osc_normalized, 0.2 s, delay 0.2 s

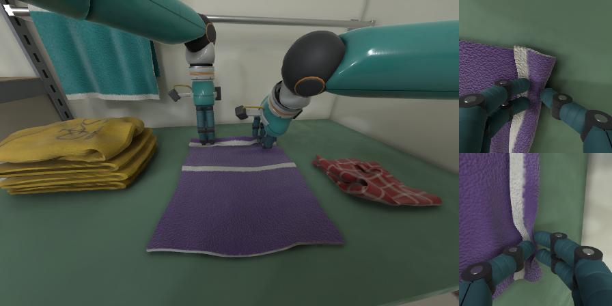R 589 -84 894, 70 9 -71, 70 9 71, 0, tips 0 -10 146, 12 7 148, -12 8 148. L 601 61 881, -5 -2 -100, 99 11 -5, 11, tips 0 14 145, 12 -14 146, -12 -14 146. Base. Head 0 30. Camera 198 0 1064, 87 0 -50, 0 -100 0

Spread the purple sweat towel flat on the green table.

[0.000, 0.000, 0.000, 0.000, 0.000, 0.000, 1.00, 0.000, 0.000, 0.000, 0.000, 0.000, 0.000, 0.000, 0.000, 0.000, -0.006, -0.002, 0.000, 0.000, 0.000, 0.000, 1.00, 0.000, -0.019, 0.002, 0.000, 0.014, 0.002, 0.000, 0.015, 0.000, 0.000, 0.000, 0.000, 0.000, 0.000]
